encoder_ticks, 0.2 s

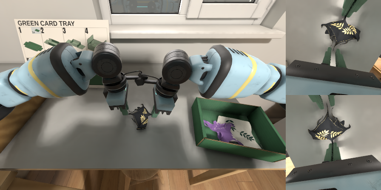R joints 126 28 -87 106 94 -82 -11, 484 -46 799, -2 19 -98, 100 0 -2, 2. L joints 121 27 -79 105 90 -94 -12, 493 68 811, -1 -10 -99, -100 -1 1, 15. Torso joints 252. Base. Head 0 46. Camera 241 0 1153, 70 0 -72, 0 -100 0
3480,2365,1061,3259,3115,1111,1918,2,3427,2357,1155,3242,3069,975,1910,15,252,0,0,2048,2047,2569

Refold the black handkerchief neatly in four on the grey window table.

3480,2365,1061,3259,3115,1111,1917,0,3435,2349,1163,3254,3079,964,1931,15,252,0,0,2048,2047,2568
